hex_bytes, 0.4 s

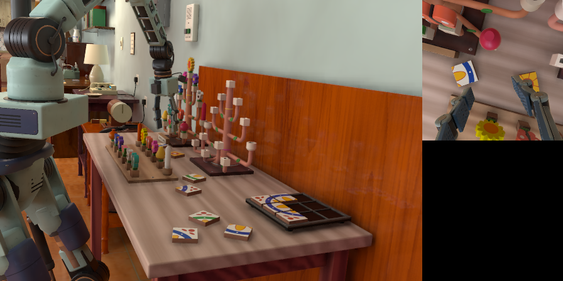R -153 275 1567, 9 99 12, 79 0 -62, 70. Camera 379, 1 20 98, 100 -6 0

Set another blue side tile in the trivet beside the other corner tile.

916572A1E8218267607E8
